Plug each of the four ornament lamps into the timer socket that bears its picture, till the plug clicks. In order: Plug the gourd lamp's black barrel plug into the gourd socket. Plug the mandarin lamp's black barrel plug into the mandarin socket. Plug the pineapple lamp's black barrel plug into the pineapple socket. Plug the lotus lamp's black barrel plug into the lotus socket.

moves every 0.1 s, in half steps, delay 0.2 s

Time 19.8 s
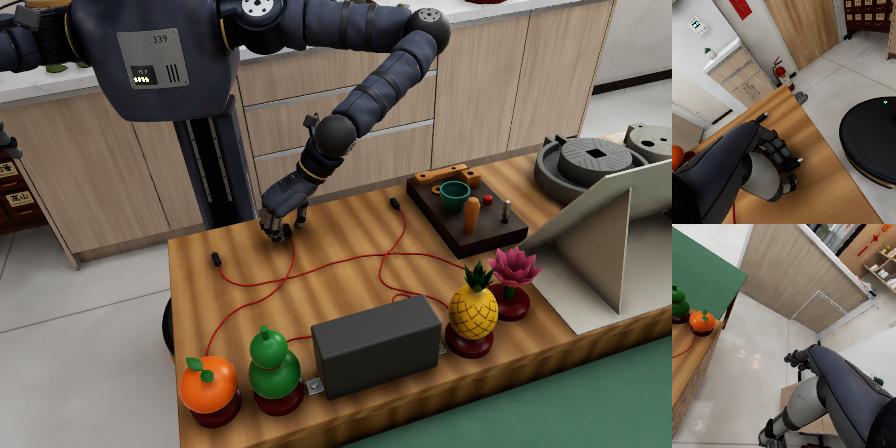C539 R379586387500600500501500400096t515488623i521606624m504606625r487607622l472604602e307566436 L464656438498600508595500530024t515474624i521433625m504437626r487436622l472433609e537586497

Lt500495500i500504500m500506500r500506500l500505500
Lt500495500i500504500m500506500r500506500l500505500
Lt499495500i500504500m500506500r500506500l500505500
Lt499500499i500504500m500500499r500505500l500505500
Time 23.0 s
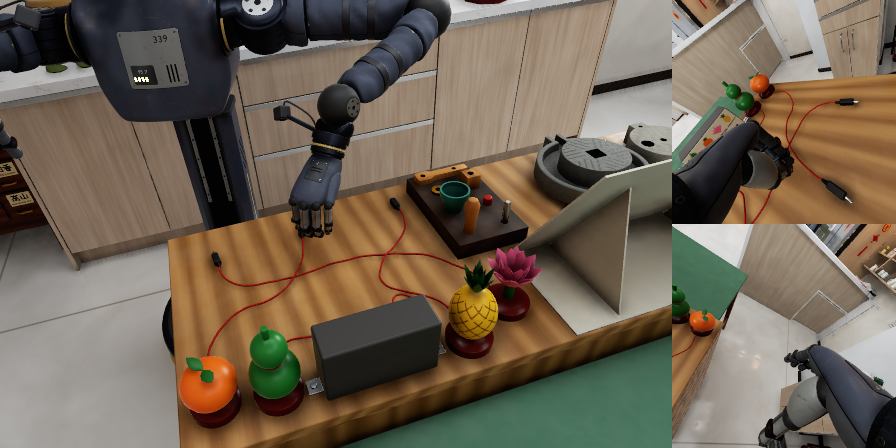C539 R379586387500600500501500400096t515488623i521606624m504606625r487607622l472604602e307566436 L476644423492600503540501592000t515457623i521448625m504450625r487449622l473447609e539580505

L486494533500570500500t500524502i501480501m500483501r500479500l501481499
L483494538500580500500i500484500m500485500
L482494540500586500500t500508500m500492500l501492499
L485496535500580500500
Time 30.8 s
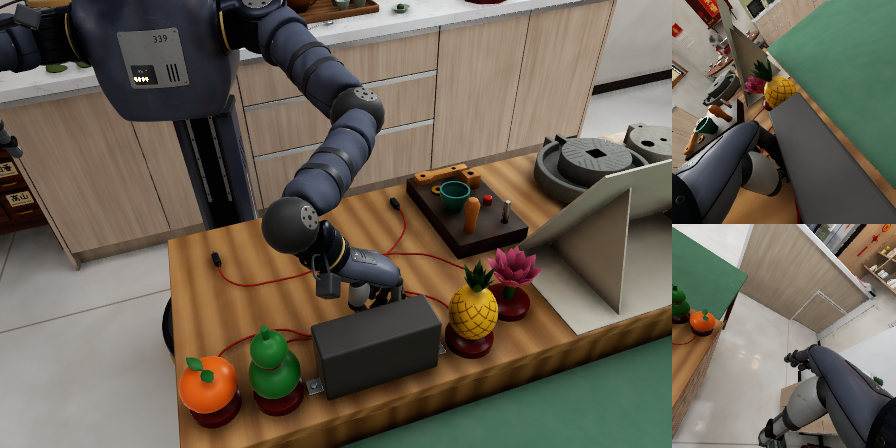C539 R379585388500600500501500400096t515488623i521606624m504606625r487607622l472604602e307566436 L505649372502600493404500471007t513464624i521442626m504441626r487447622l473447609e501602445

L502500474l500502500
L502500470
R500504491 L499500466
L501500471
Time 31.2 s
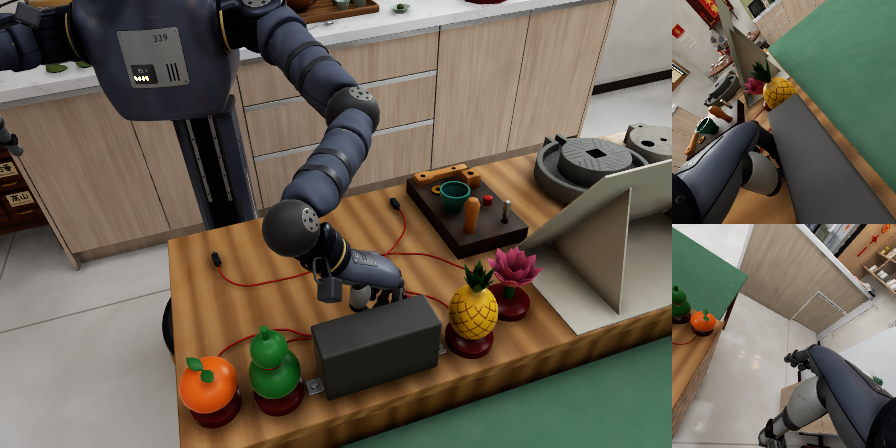C539 R379585389500600500501500400096t515488623i521606624m504606625r487607622l472604602e307566436 L505649371502600494405500470006t511463623i521442626m504440627r486446623l473448609e499601443

Lt510459476r502510496
hold
hold
hold
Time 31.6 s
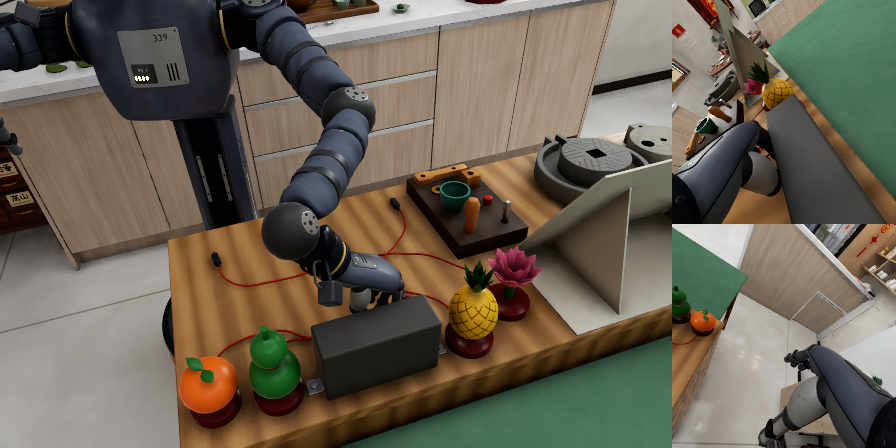C539 R379585389500600500501500400096t515488623i521606624m504606625r487607622l472604602e307566436 L505649370502600494405500469006t511462623i520442626m504441627r486447623l473449609e498601442

L499500484
R503506490 L498500495
L499500502
L497500505
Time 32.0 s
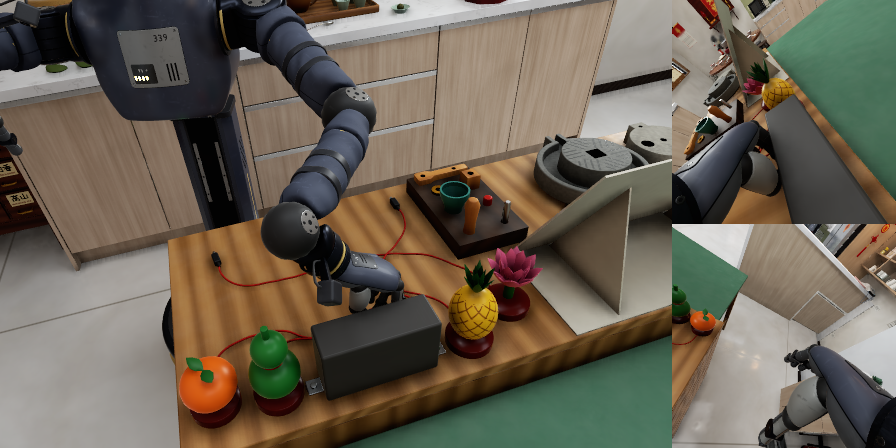C539 R379585389500600500501500400096t515488623i521606624m504606625r487607622l472604602e307566436 L505649370502600493405500470006t512463623i520442626m504441626r486448623l473449609e498601443

L497500505
R502500501 L497500505
hold
L498500504
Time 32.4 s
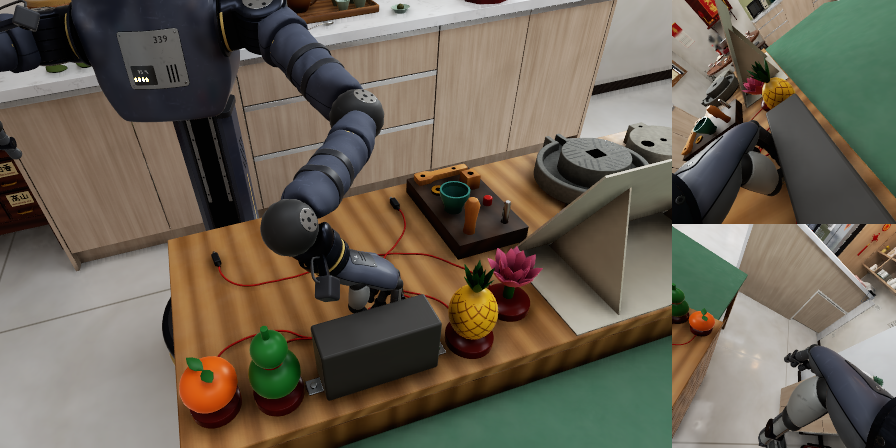C539 R379586387500600500501500400096t515488623i521606624m504606625r487607622l472604602e306566436 L504649370502600492404500471006t514463623i521442626m505441626r487450622l473449609e501602444

R500498500 Lt507459477i498527487r501505497
Lt505470486i499517492m500509495r500497500l498494501
R499498502 L499500502t502496498i500498498m499493499r499488501l497484501
Lt501517501i500485500m499484500r499478500l500478500
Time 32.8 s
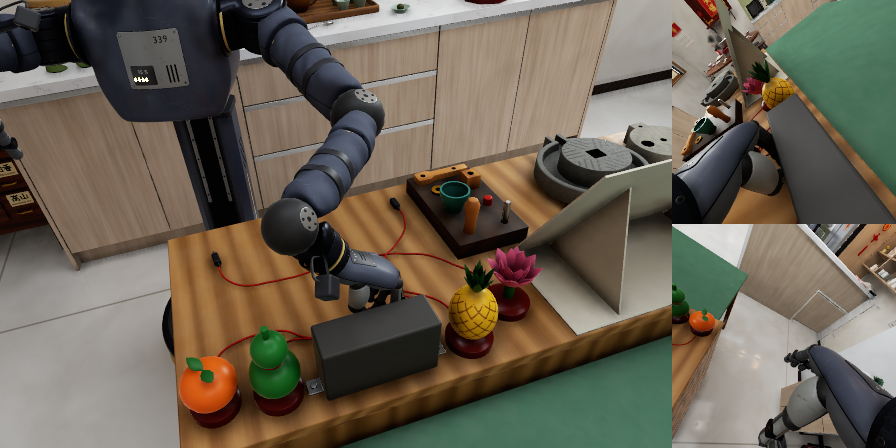C539 R379586387500600500501500400096t515488623i521606624m504606625r487607622l472604602e307566436 L504649370502600492404500471006t514463624i521442626m505442626r487450622l473449609e501602445

L501498503t501521501i500483499m499487499r500475500l501484500
R499500502 L500492504t500520501i499485500m500485500r501485499l501491499
L502488510t500508500i499494500m500486500l501494499
L503476517t500501500i499500500m500490500
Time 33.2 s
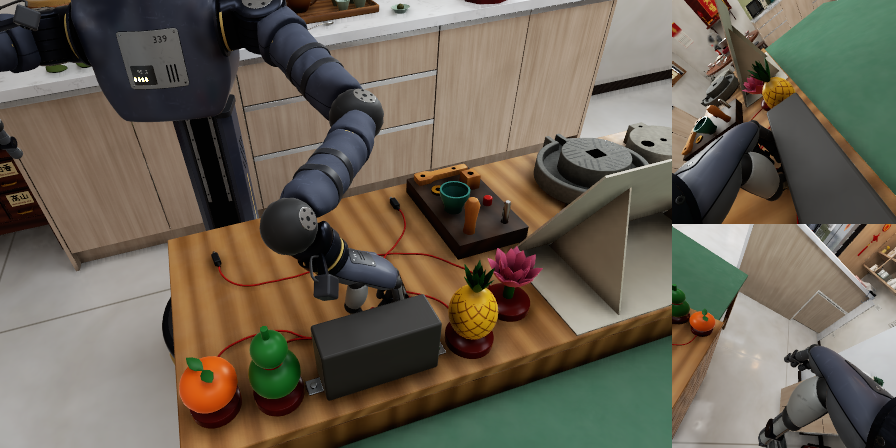C539 R379585387500600500501500400096t515488623i521606624m504606625r487607622l472604602e307566436 L504649371502600492404500471028t515475624i522430626m504434625r486430622l472428610e501602445

R500500500 L504466529500504500500i500501500e533486519
L505462547500516500500m500501500e556484539
L512466566500530500500m500505500e574486562
L516474580500548500500e589482587
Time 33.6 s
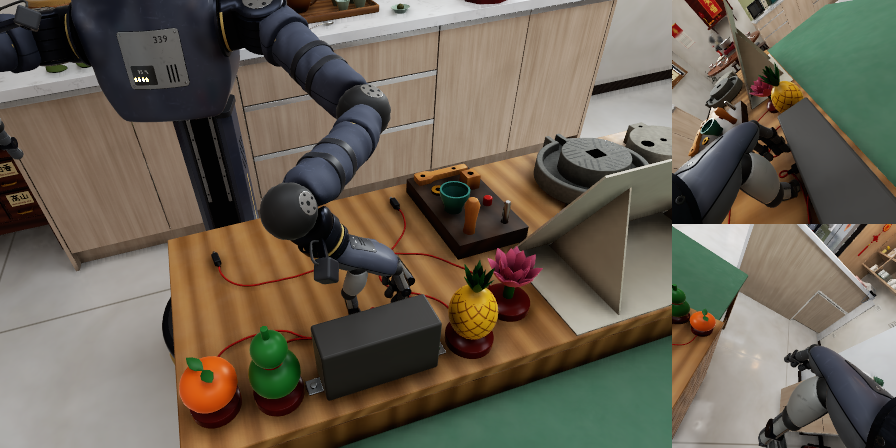C539 R379586387500600500501500400096t515488623i521606624m504606625r487607622l472604602e307566436 L505644374502600492404500472046t515482624i521424625m504419625r487424622l472423609e505600447

L518484585502566501500
L520490586502580501500
L517492587502588501500
L517496587500592500500
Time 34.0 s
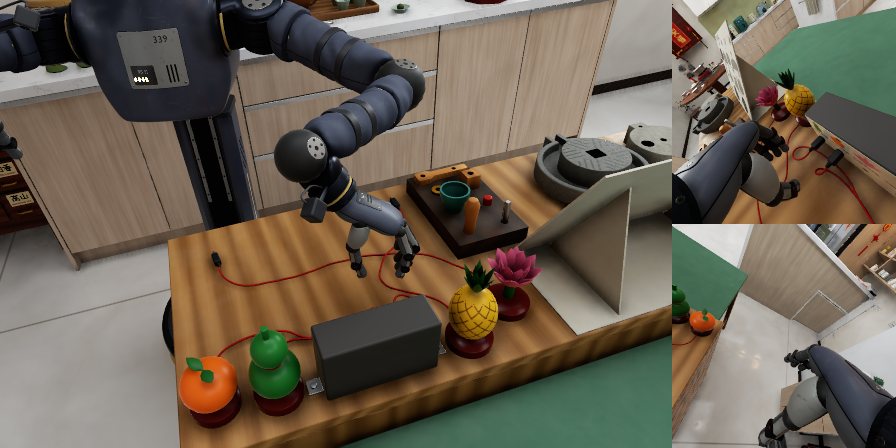C539 R379586387500600500501500400096t515488623i521606624m504606625r487607622l472604602e307566436 L508638390500600491400500506043t515482624i521424625m504424625r487424622l472422609e523597465

L515498586499592502500
L515500586501592503500
L516502584501590503500
L515502572499578502500
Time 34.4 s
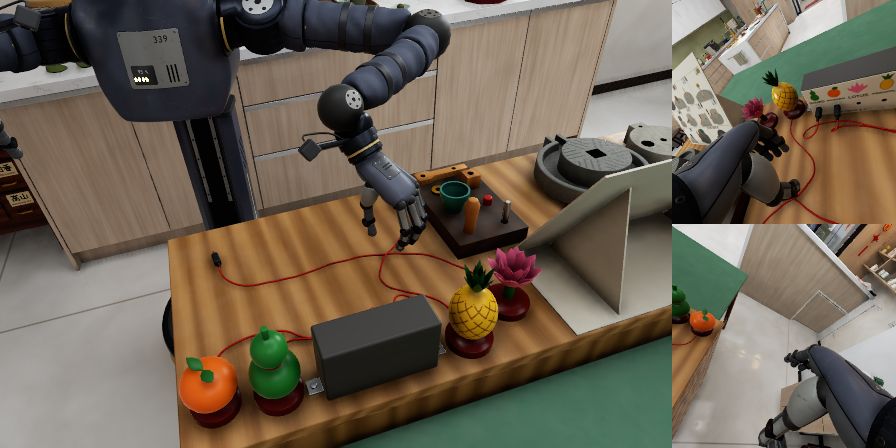C539 R379586387500600500501500400096t515488623i521606624m504606625r487607622l472604602e307566436 L511638409495600494426500567043t515482624i521424625m504424625r487424622l472422609e538584498

L513502560499566502500
L512504553499560502500
L513504547499556502500e485462544
L513504542500550500500e488480532
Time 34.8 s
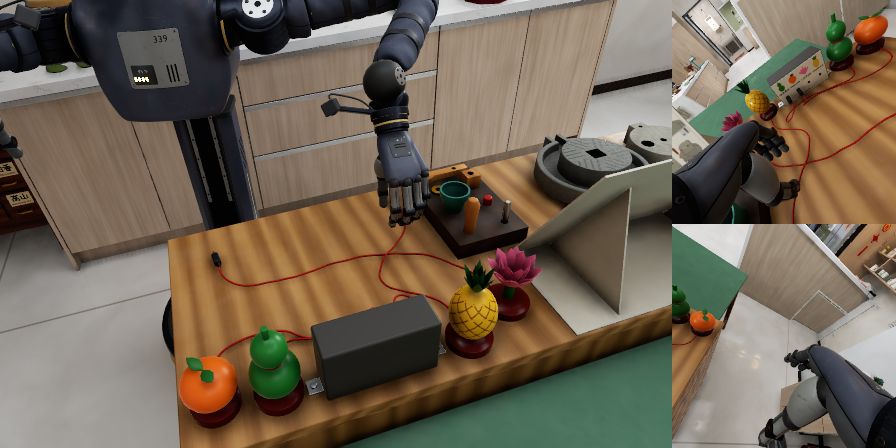C539 R379586388500600500501500400096t515488623i521606624m504606625r487607622l472604602e307566436 L514638426492600499477499597043t515482624i521424625m504424625r487424622l472422609e537566523

L511504541500548500500e493502532
L511504541500550500500e496524534
L510504543500558500500e498530526
L508506547500566500500e500530518
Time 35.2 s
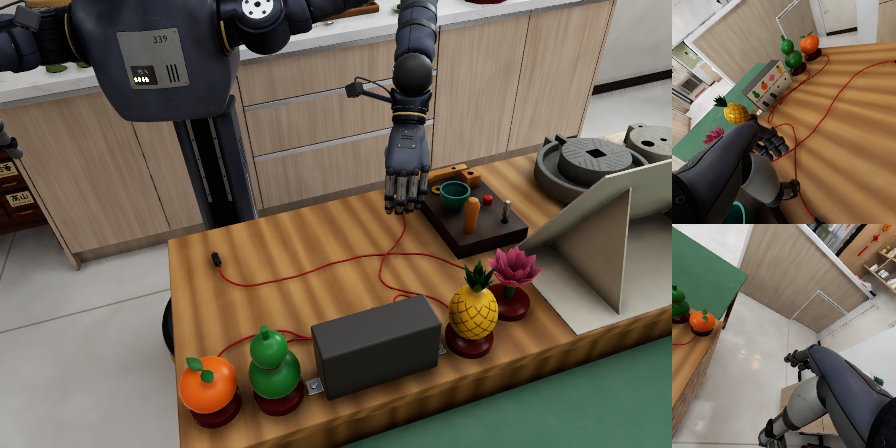C539 R379586387500600500501500400096t515488623i521606624m504606625r487607622l472604602e307566436 L516639436492600502515500599043t515482624i521424625m504424625r487424622l472422609e534561531

L506506546500574500500
L505508543500584500500
L506510541500584500500
L505508534502574501500
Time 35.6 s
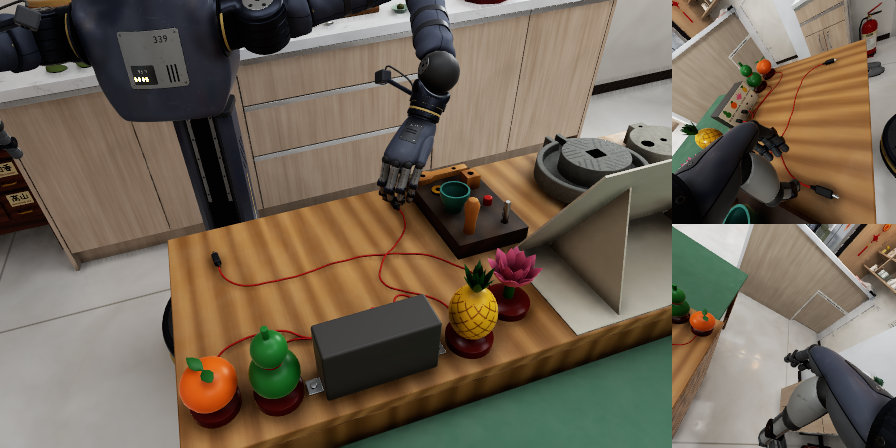C539 R379586387500600500501500400096t515488623i521606624m504606625r487607622l472604602e307566436 L518640446493600505559500581043t515482624i521424625m504424625r487424622l472422609e534567536

L504506524502558501500
L502504514501538498500
L501504507501522498500
hold
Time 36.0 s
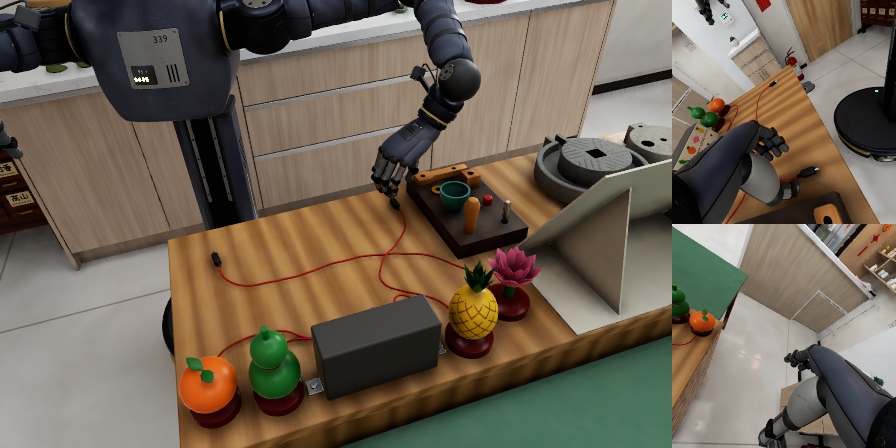C539 R379586387500600500501500400096t515488623i521606624m504606625r487607622l472604602e307566436 L519642453496600508592501539043t515482624i521424625m504424625r487424622l472422609e536571530

hold
hold
L499516502t500495500i500505500m500504501r500505500l500505500
L498532504
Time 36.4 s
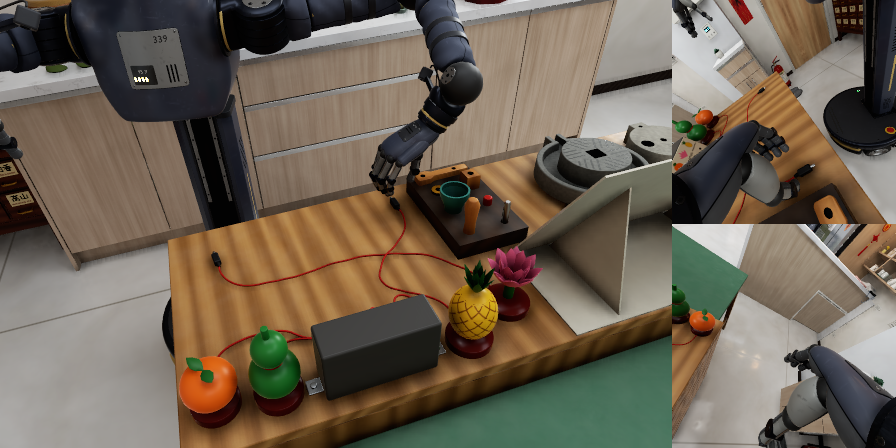C539 R379586387500600500501500400096t515488623i521606624m504606625r487607622l472604602e307566436 L520642454497600508596500530043t515482624i521424625m504424625r487424622l472422609e537572528

L497544505t500495500i500505500m500505500r500505500l500505500
L497546505t500496500i500505500m500506500r500505500l500505500
L498540504t500496500i500505500m500506500r500505500l500505500
L499530502t500496500i500505500m500505500r500505500l500505500
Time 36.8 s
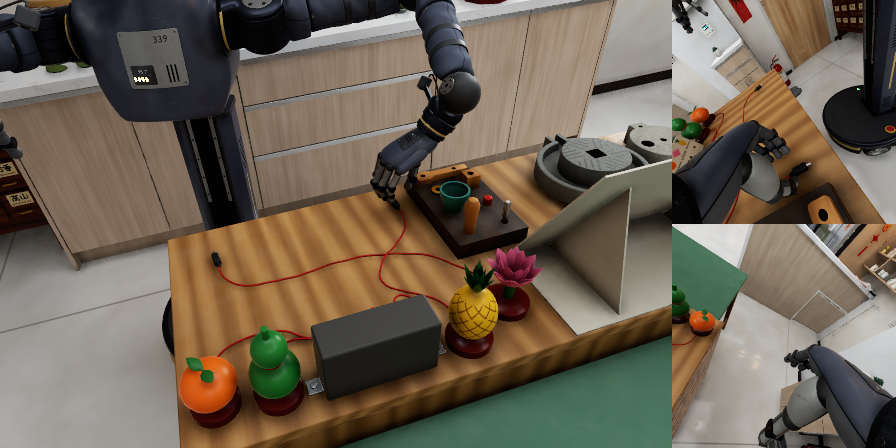C539 R379586387500600500501500400096t515488623i521606624m504606625r487607622l472604602e307566436 L519648455497600508596500530034t515478624i521429625m504428626r487429622l472427609e537572526

L499520502t500496500i500505500m500506500r500505500l500505500
L500512500t500495500i500505500m500506500r500505500l500505500
Lt500495500i500505500m500506500r500505500l500505500
Lt499495500i500505500m500506500r500505500l500505500
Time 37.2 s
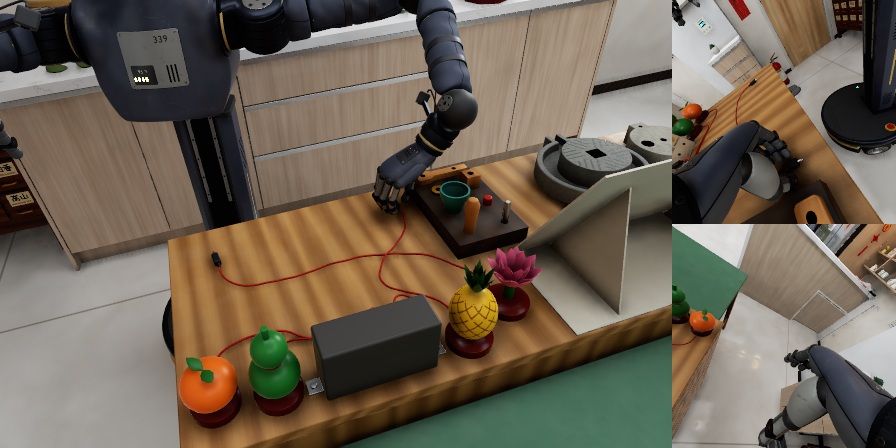C539 R379586387500600500501500400096t515488623i521606624m504606625r487607622l472604602e307566436 L519655455497600508595500530023t515473625i521435625m504435626r487435622l472434609e537573524

Lt499495500i500505500m500506500r500505500l500505500
Lt500495500i500505500m500506500r500505500l500505500
Lt500500499m500501500r500505500l500505500
Lt501491497i500504498m500502498r500506500l500505500
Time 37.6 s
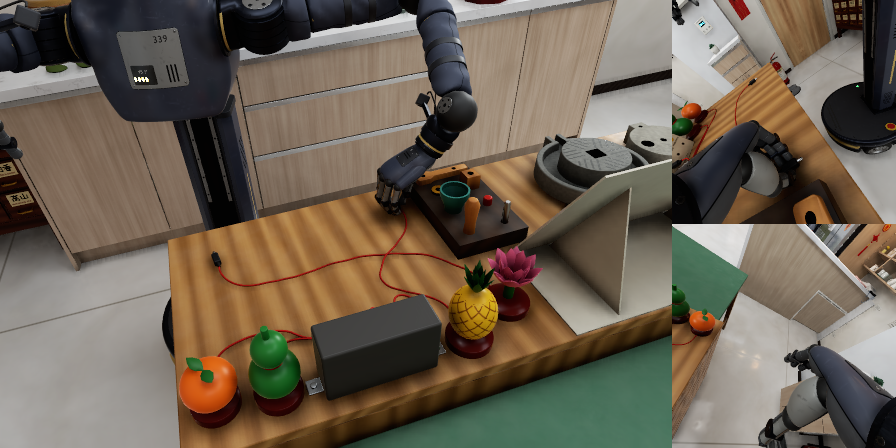C539 R379586387500600500501500400096t515488623i521606624m504606625r487607622l472604602e307566436 L519656455497600508596500530011t515468625i521441626m504442626r487441622l472440609e537573524

Lt501482494i500507497m500504497
Lt502476492i499510496m500506497
Lt502478492i499511496
Li499512495m501508497
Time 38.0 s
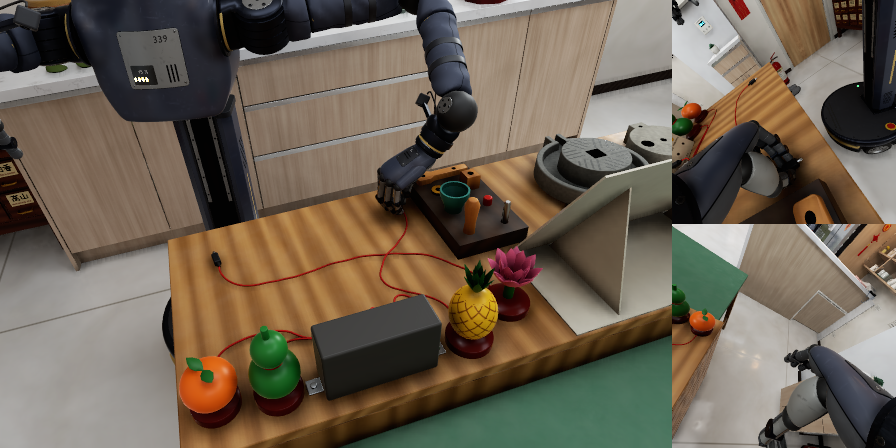C539 R379586387500600500501500400096t515488623i521606624m504606625r487607622l472604602e307566436 L519656455497600508595500530009t515466624i521443625m504443625r487448622l472446609e537573524

hold
L500496500
L498488499
L493478492500492500500
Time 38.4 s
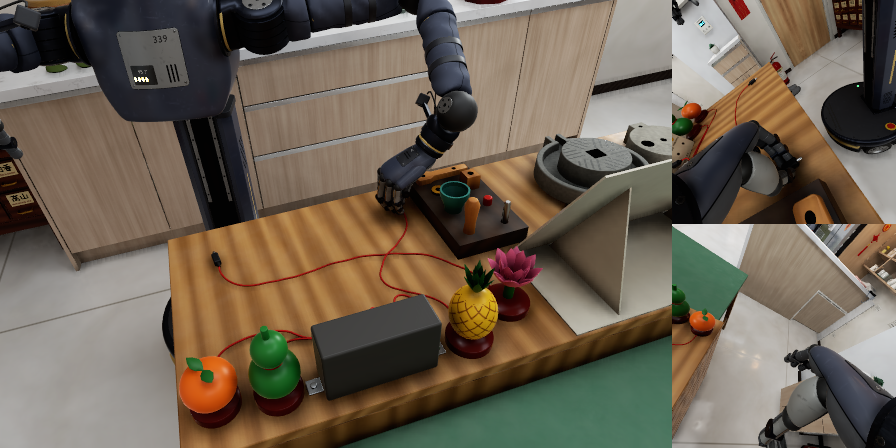C539 R379586387500600500501500400096t515488623i521606624m504606625r487607622l472604602e307566436 L519656455498600508595500530008t515465624i521442625m504443626r487449622l472446609e537573524

L487470482500482500500
L479466467500464500500
L470468454500448500500
L463472444500432500500
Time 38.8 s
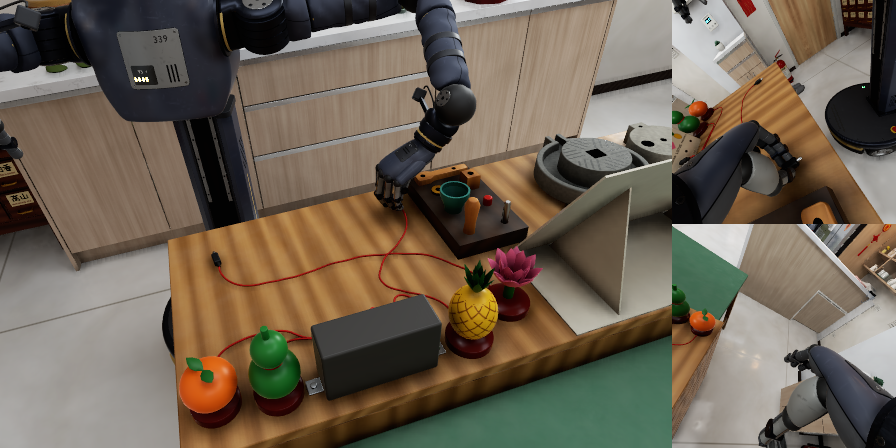C539 R379586387500600500501500400096t515488623i521606624m504606625r487607622l472604602e307566436 L518652453497600508593500536008t515465624i521442625m505442626r487449622l472447609e537572526

L460478437500424500500
L462484441500430500500t501481493m500509496
L468490448498440499500
L470492452498448499500
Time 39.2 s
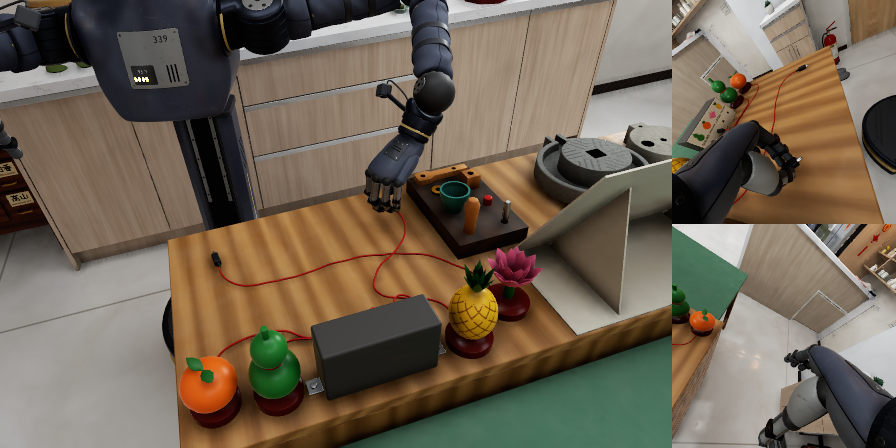C539 R379586387500600500501500400096t515488623i521606624m504606625r487607622l472604602e307566436 L510646441494600507567499575008t515465624i521442625m505442626r487449622l472447609e536570528

L471494454499450502500
L471496454499450502500
L471496454500450500500
L474496454500450500500
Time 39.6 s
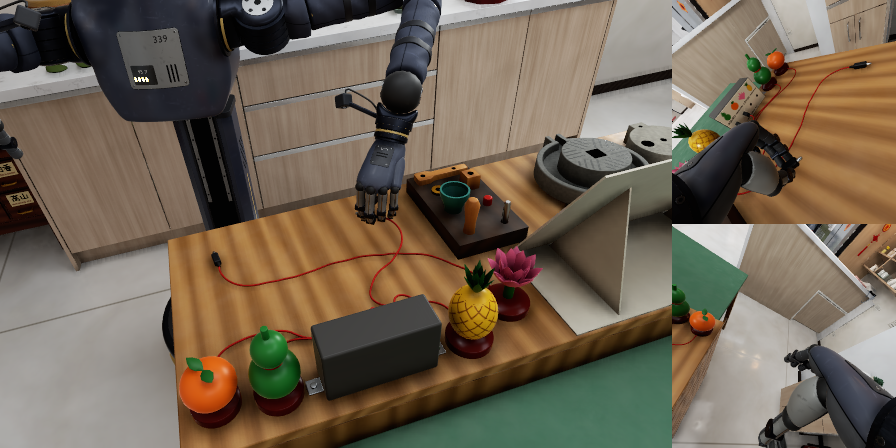C539 R379586387500600500501500400096t515488623i521606624m504606625r487607622l472604602e307566436 L504644430492600503531499595008t515465624i521442625m504443626r487449622l472447609e537568523

L474498449498444499500
L469500437498432499500
L463500426500424500500
L461504418500416500500
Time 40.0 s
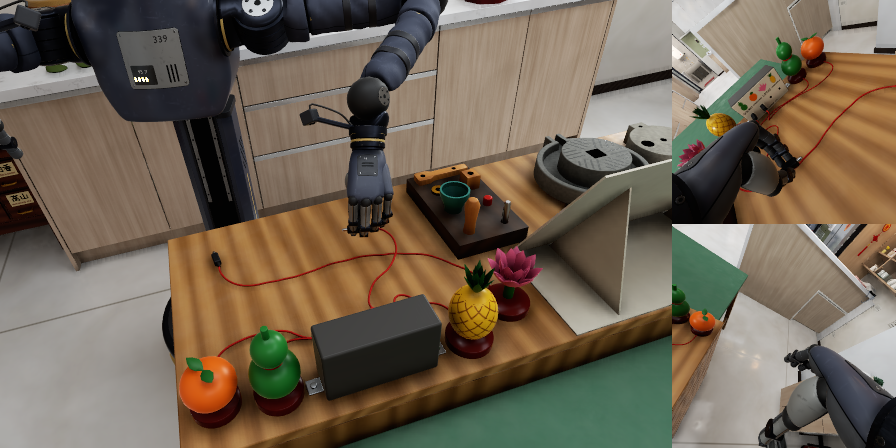C539 R379586387500600500501500400096t515488623i521606624m504606625r487607622l472604602e307566436 L498644420491600500494499600008t515465624i521442625m504443626r487449622l472447609e539575513

L459508412498408499500e451578339
L461510411499406497500e427570336
L463508412501406498500
L470512420503406499500
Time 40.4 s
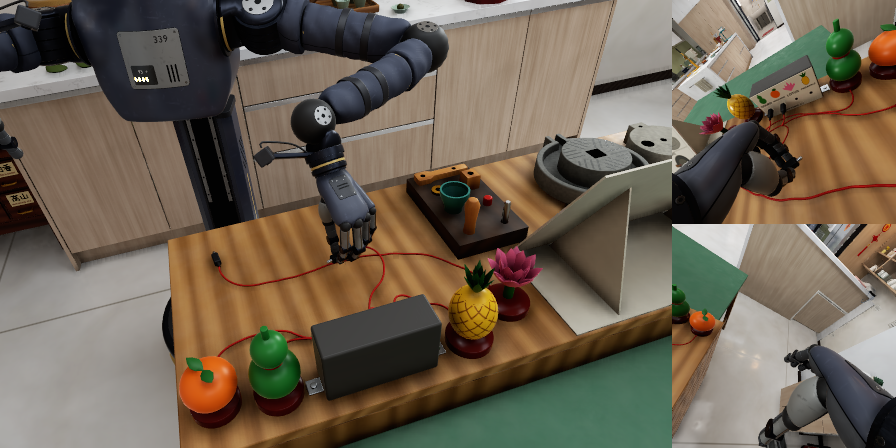C539 R379586387500600500501500400096t515488623i521606624m504606625r487607622l472604602e307566436 L490645403492600494437499578008t515465624i521442625m504443626r487449622l472447609e533592484

L478514428501408498500
L484514438501414498500e402508406
L490512448500424500500e416482422
L498506459500442500500e435474443
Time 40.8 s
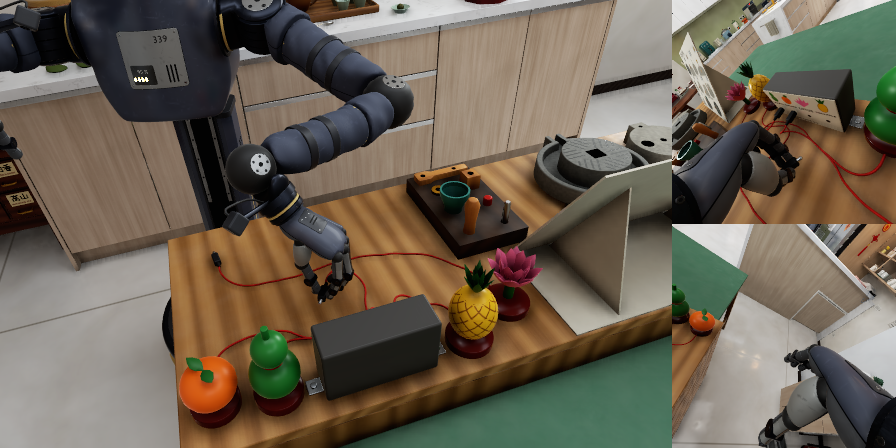C539 R379586387500600500501500400096t515488623i521606624m504606625r487607622l472604602e307566436 L484647385498600491402500519008t515465624i521442625m504443626r487449622l472447609e512603455

L503506468500460500500e450484462
L504502478500478500500e469490478
L502502487e487494491
L501500494498500499500
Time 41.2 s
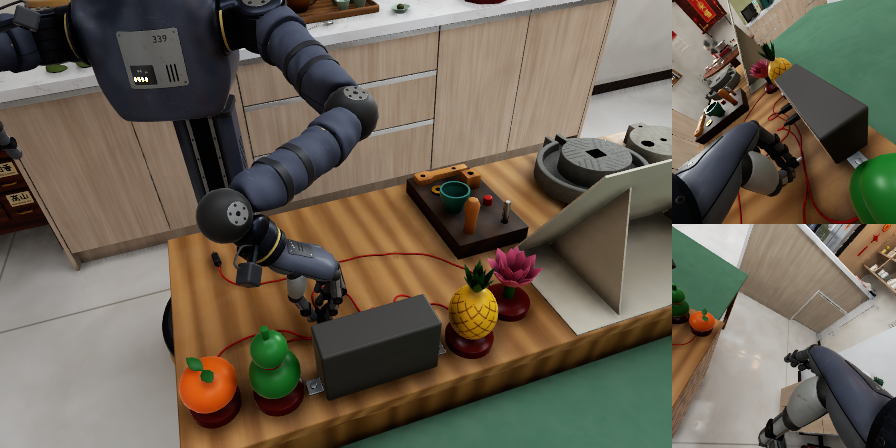C539 R379586387500600500501500400096t515488623i521606624m504606625r487607622l472604602e307566436 L483649375502600492404500474008t515465624i521442625m504443626r487449622l472447609e497599441

L501500498498500499500
hold
hold
L501500494500502500500
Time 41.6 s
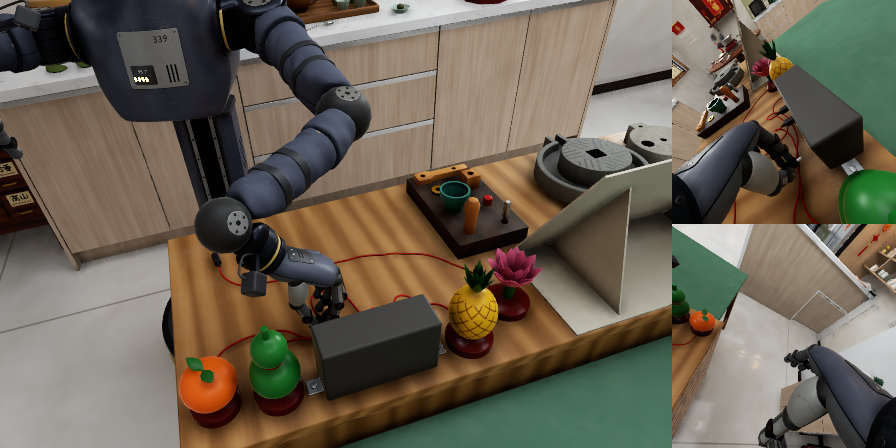C539 R379586387500600500501500400096t515488623i521606624m504606625r487607622l472604602e307566436 L483649373503600491405500470008t515465624i521442625m504443626r487449622l472447609e495599440

L505500485500504500500
L506498479500504500500
L506498479500504500500
L504500482
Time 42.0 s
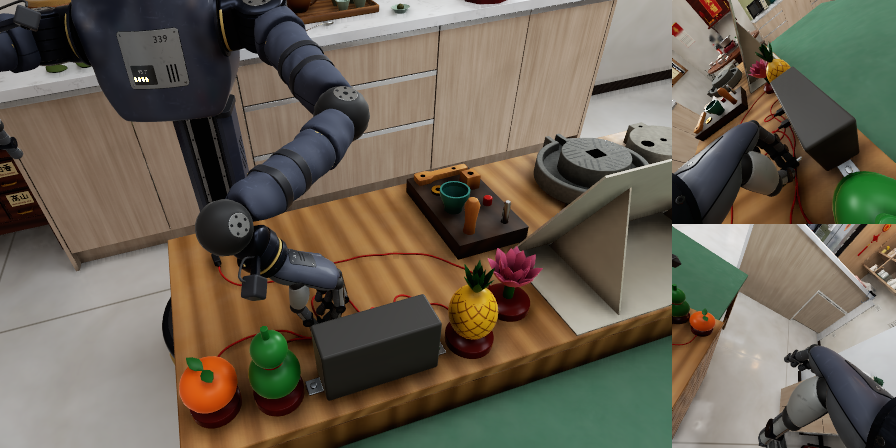C539 R379586387500600500501500400096t515488623i521606624m504606625r487607622l472604602e307566436 L484649371503600491404500472008t515465624i521442625m504443626r487449622l472447609e494598439

L503500486
L503500490
L504500493
L502500492
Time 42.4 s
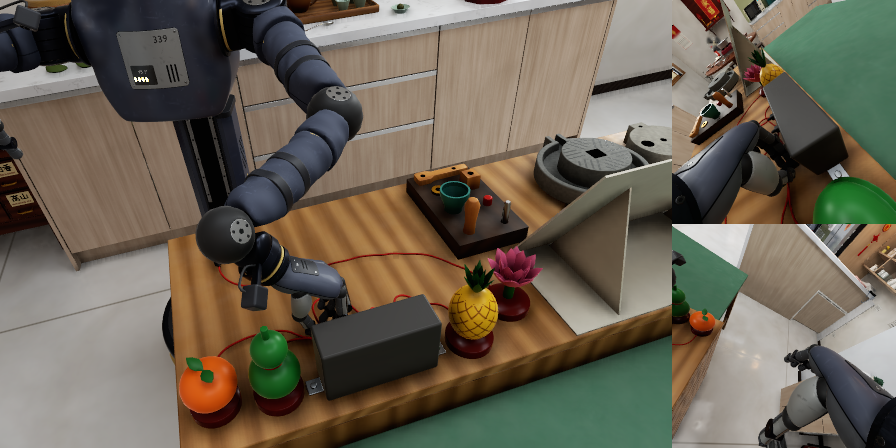C539 R379586387500600500501500400096t515488623i521606624m504606625r487607622l472604602e307566436 L485649367502600491404500473008t515465624i521442625m504443626r487449622l472447609e492597438

L502498492
L502500492t503479492r500501500l501501500
hold
hold
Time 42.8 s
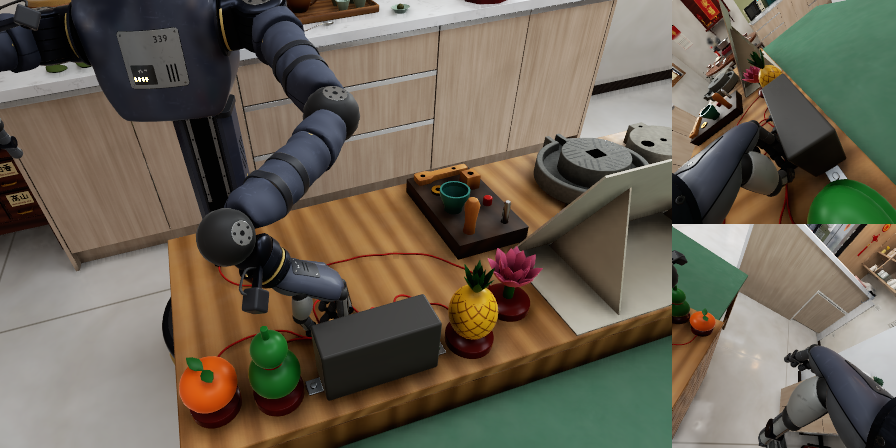C539 R379585388500600500501500400096t515488623i521606624m504606625r487607622l472604602e307566436 L485649366502600492404500473008t514465624i521442625m504443626r487449622l472447609e490597437

hold
L503500490t505468485i499519492m501511495
L503498486t507459477i499524489m501515493
L504498484t507458476i499525489
L504500479i500526488
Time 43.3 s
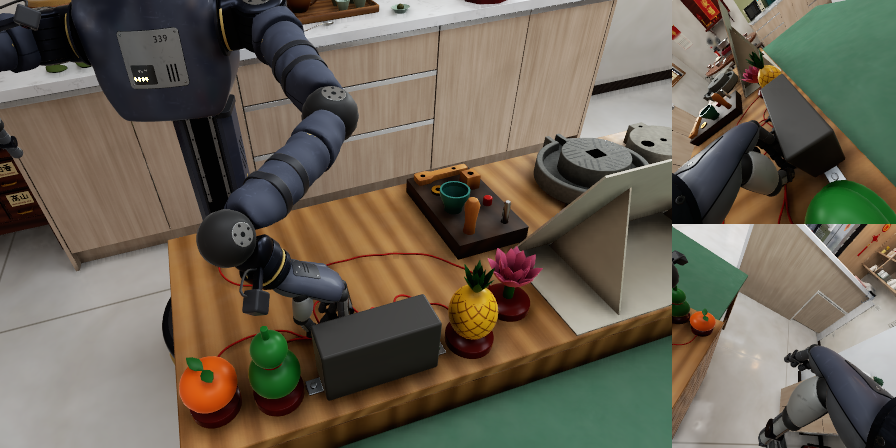C539 R379585388500600500501500400096t515488623i521606624m504606625r487607622l472604602e307566436 L485649366502600492404500473007t514464624i520442625m504443626r487449622l473447609e490597437

L504500478t507458475m501516492r500502500l500501500
L504500475
L501500476
L502498474
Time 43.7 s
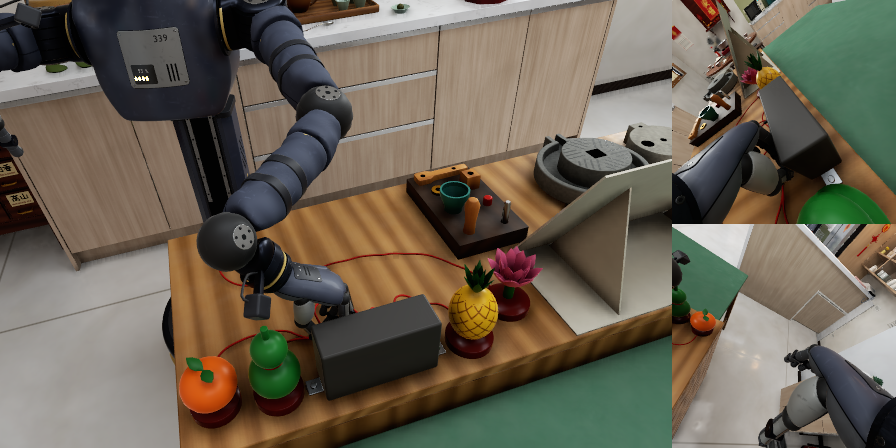C539 R379585388500600500501500400096t515488623i521606624m504606625r487607622l472604602e307566436 L486649364502600493404500473006t513463623i520442626m505442627r487448623l473448609e488597436

L504500475
L504500475
R500504491 L502500474
Li499527487m499518492r502508496l500501500
